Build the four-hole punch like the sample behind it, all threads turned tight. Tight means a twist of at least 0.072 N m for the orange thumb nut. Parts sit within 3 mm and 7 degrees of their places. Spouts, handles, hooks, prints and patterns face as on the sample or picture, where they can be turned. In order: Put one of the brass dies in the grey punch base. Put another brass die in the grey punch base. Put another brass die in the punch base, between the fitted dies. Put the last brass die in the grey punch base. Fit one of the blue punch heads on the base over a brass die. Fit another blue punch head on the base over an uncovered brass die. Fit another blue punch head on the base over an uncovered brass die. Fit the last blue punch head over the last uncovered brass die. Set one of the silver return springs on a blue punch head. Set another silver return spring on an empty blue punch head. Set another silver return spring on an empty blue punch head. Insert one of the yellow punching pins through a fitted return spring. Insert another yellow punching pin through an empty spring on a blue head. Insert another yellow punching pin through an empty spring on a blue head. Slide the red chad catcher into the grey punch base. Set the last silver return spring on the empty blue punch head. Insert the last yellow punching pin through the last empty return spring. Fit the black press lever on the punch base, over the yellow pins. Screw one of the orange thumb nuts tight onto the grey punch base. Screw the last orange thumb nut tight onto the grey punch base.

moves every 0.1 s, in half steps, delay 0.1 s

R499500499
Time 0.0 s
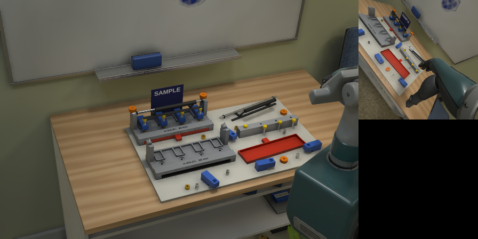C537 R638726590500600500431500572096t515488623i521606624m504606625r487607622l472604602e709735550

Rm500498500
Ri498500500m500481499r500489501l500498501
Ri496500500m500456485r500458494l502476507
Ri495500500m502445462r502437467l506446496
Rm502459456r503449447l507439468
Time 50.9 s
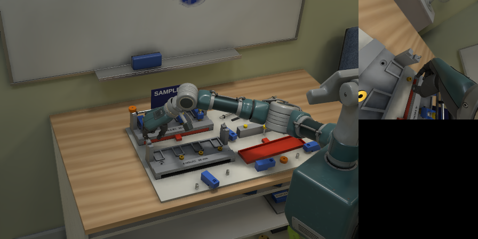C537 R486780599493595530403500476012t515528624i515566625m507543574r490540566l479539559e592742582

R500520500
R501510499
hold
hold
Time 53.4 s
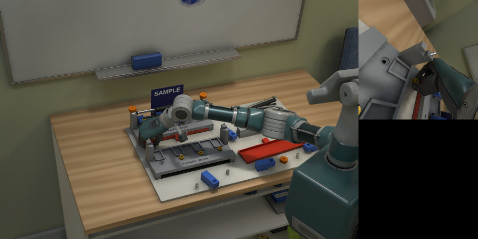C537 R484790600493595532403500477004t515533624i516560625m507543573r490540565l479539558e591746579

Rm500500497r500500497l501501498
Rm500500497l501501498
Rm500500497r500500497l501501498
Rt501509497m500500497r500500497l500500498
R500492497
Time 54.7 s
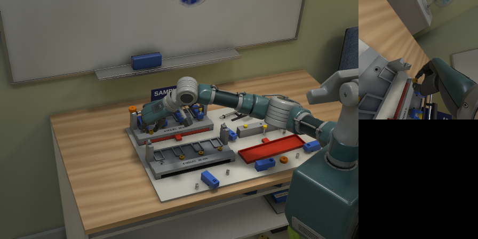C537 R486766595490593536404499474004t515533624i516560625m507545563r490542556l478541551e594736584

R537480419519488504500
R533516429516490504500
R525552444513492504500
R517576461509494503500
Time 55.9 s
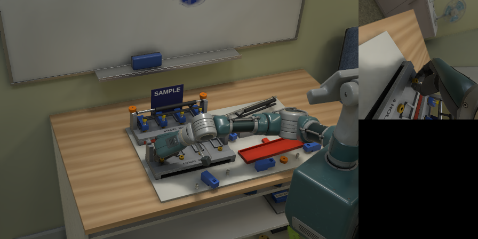C537 R496782574481585549407500464004t515533624i516560625m507545563r490542556l478541551e605749585

hold
Rt502509498i500492498r500501499l500501500
hold
hold
hold
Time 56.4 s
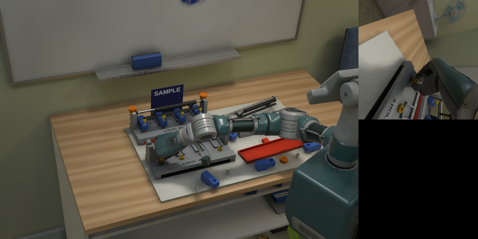C537 R496781574481585549407500464004t515534624i515560626m507545563r490543556l478542551e605749585

R500506497
R498510496
R500510494
R501506496
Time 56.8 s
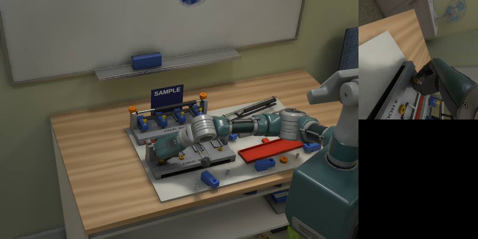C537 R496783574481585549407500464004t515534624i515561626m507545563r490543556l478542551e605750584

R501504496
hold
R498500496
hold
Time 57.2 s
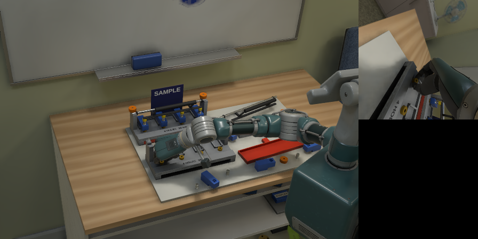C537 R496784574481585549407500464004t515534624i515561626m507545563r490543556l478542551e605750584

R500500497
hold
hold
R500500497500496500500t501504499i501495499
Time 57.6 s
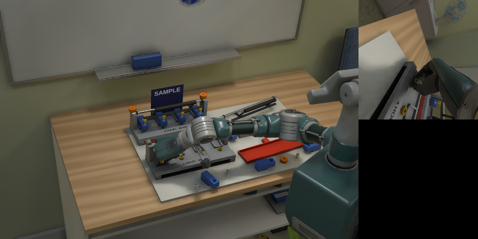C537 R496784574481585549407500464004t515534624i515560626m507545563r490543556l478542551e605750584

R500500497500494500500t501500500i500499500
Rt500499500i500501500
Rt500499500i500502500
R501498499t500498500i500503500
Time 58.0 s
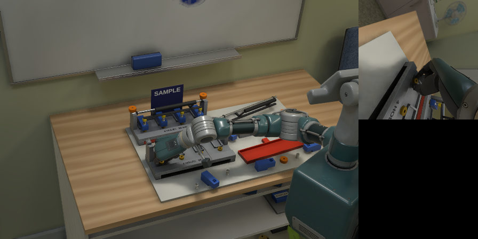C537 R496784574479585548408500461006t515532625i515561626m507545563r490543556l478542551e605750584

R501496499t500498500i499503500
R500486497t500496500i499504500m500499504r500499504l500499503
R500470497t500497500
R500448497501502501500t500499500m499499508r500498507l501498506
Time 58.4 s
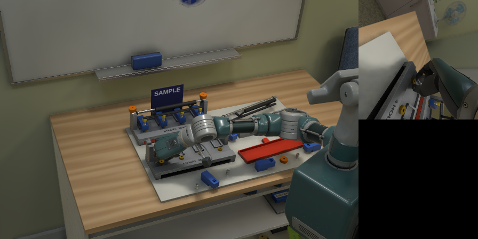C537 R496782574479585548408500461011t515529625i515565626m507544565r490542558l478541552e605750584

R500434497500504500500r500499504l500499503e488464510
R500442497i500499500l501498503
R500460497501502499500i500499499m500501503r500500502l501499503
R500480497m500500502r500500502
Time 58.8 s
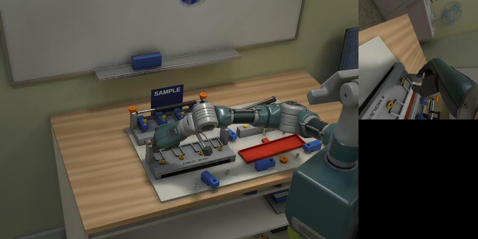C537 R496771574480585549407500463012t515528625i515567626m506543571r490541563l478539557e603744586

Rm500500502r500500502
Rm500500502r500500502l500500501
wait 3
R500502497
hold
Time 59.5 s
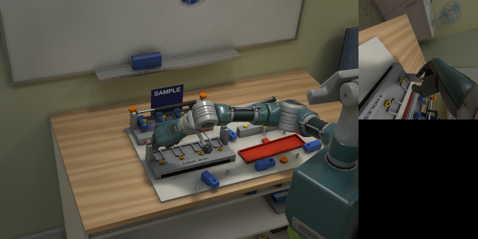C537 R496769574481585549407500463012t515528625i515566625m506543574r490540566l479539559e603742586

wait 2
Rt500499500i500502501m500500501
Rt500490501i500511502m499501511
Rt499476502i504525502m498512533
Rt500466499i507533499m498541547
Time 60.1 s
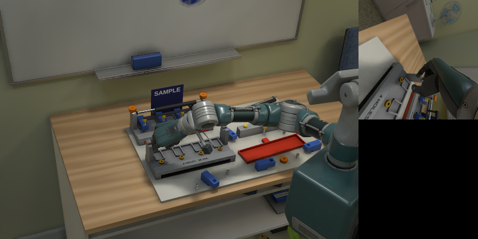C537 R496769574481585549407500463015t515526625i515570626m506543577r490540566l479539559e603742586

Rt500470497i505525498m500554539
Rt501481496i506515496m502549517
Ri503506498m502528502
Rt500497499m501512499
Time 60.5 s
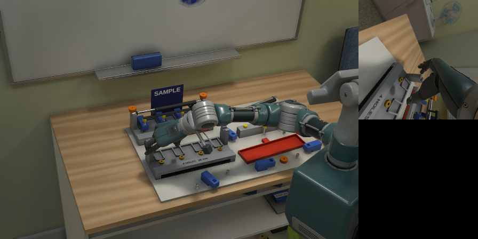C537 R496769574481585549407500463092t515491624i521602626m505594626r490540566l479539559e603742586

hold
hold
hold
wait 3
R508486500t500510502i500496501m500495500
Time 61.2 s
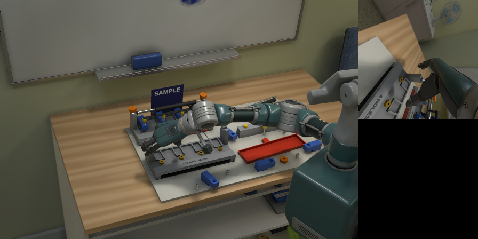C537 R496769574481585549407500463096t515488623i523603625m506606625r490540566l479539559e603742586

R521474503497500500500i500491501m500490500
R551474512493500499500i501492500m500489500
R581484518490498496500t500505500m500495500
R600496522488498495500t500501500i500506498m500501500
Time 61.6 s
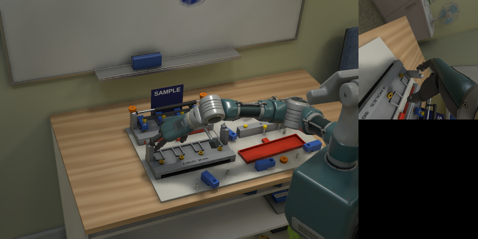C537 R503765576481586547407500463082t515497625i523593627m506596625r490540566l479539559e607741589

R606504522488498495500t500507501i500506500m500497500r500500499l500500499
R607508523488498495500t500499500i500502500m500499500r500499500l501500500
R606510524488498495500t500505500i500495500m500496500r500500499l500500499
R606510524488498495500t500509500i500492500m500496500r500500497l500501498e610484502
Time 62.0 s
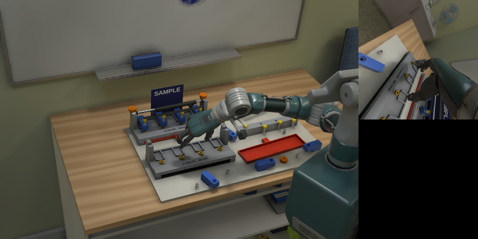C537 R526766581483590539408499461080t515501625i524597627m506594625r490540565l479539559e629741593

R606510524488498495500t500513501i500493500m500494500l501500497e613476496
R606510524488498495500t500495499i500501499m500502500r500500502l500500501
R606510524488498492500r500500502
R606510524488498492500r500500502l500500502
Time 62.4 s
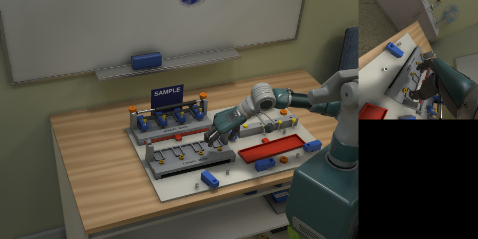C537 R549769586486594531408499460071t515506625i524592626m506592626r490540564l479539558e653737592

R606510524488498495500r500500501
R607510523488498495500
R606508524488498495500
R606510524488498495500
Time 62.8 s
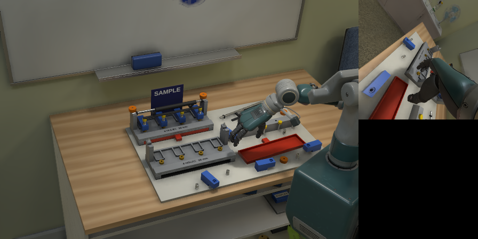C537 R572771591489597523409500459080t515499624i524594625m506594625r490540566l479539559e676730585

R606510524488500492500
R606510524488498492500
R606510524488498495500
R606510524488498495500
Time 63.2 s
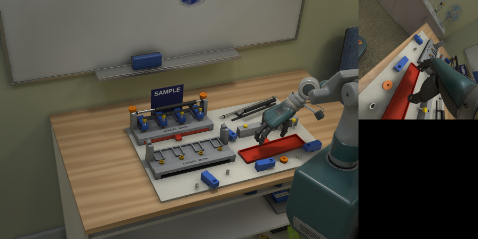C537 R594773597493599514410500457080t515499624i524594625m506594625r490540566l479539559e692718575

R606510524490498493500
R604512523488498492500
R604512523488498495500
R598516520488498495500
